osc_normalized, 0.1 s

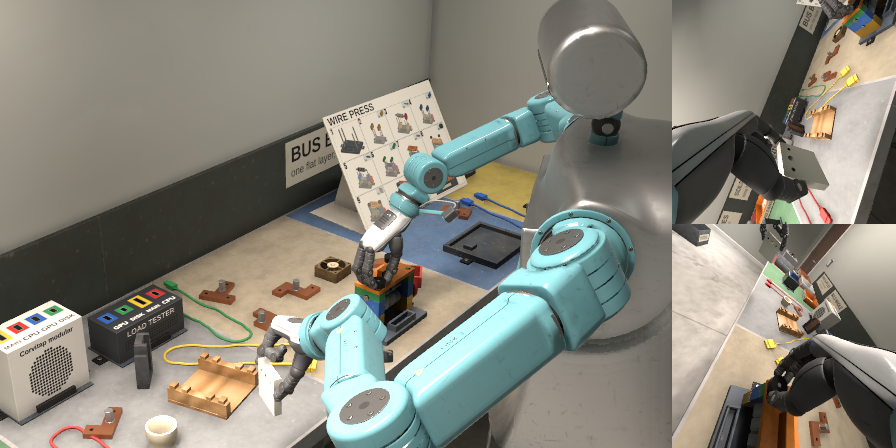R 406 -289 128, 0 -1 -100, 68 73 0, 21, tips 15 29 124, 24 65 125, 6 66 125. L 458 152 192, 43 9 -90, -68 68 -26, 37, tips 15 -11 125, 15 -82 125, 6 -45 63. Base. Camera 33 1207 1002, 26 -86 -44, -95 -30 1

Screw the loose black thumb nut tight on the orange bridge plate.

[0.000, 0.002, 0.000, 0.006, 0.002, -0.205, 0.86, 0.000, 0.000, 0.000, 0.000, 0.000, 0.000, 0.000, 0.000, 0.000, 0.000, 0.000, 0.000, 0.000, 0.000, 0.000, 0.54, 0.000, 0.000, 0.000, 0.000, 0.000, 0.000, 0.000, 0.000, 0.000, 0.000, 0.000, 0.000]
